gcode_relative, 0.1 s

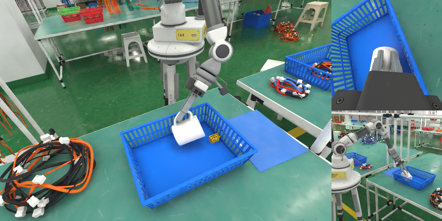R 580 190 111, 51 -42 -75, -86 -31 -41, 14. Camera 1003 325 510, -71 -31 -64, -33 94 -8

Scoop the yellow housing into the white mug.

G91 G1 X14.3 Y-2.5 Z1.1 A0.5 B2.0 C3.2 S0.0
